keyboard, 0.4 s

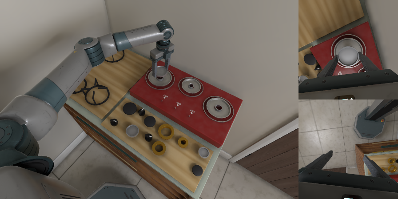R 267 531 -159, 0 100 0, -64 0 77, 128. L 68 693 666, -1 100 -1, 77 1 64, 83. Base. Camera 827, 0 83 56, 100 0 0

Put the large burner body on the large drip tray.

L> d1 f2 x12
